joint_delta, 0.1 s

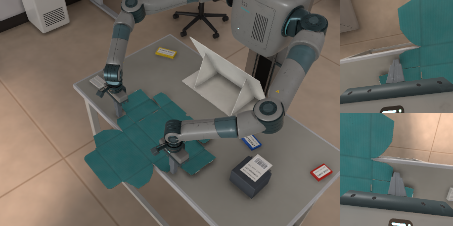R joints 80 32 -102 72 -93 71 -137, 709 -250 15, 0 0 -100, -3 -100 0, 0. L joints 76 22 -95 67 -98 76 -135, 720 159 15, -1 0 -100, -3 -100 0, 0. Torso joints 766. Base. Camera 1270 760 1285, -44 -50 -75, -76 65 1

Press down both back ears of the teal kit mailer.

R497495499501495494507500 L497493499497496495505500 B500500500
